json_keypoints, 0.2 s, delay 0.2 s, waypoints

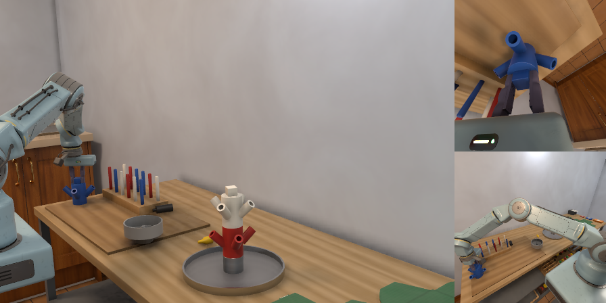R 458 529 98, 0 0 -100, -80 60 0, 23. Base. Camera -105 -1153 521, 58 79 -20, 80 -60 -3
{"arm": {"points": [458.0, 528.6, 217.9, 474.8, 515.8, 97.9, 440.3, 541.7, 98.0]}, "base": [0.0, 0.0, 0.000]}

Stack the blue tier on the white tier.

{"arm": {"points": [432.4, 504.1, 273.0, 440.5, 498.3, 153.0, 424.3, 510.6, 153.1]}, "base": [0.0, -0.6, 0.000]}
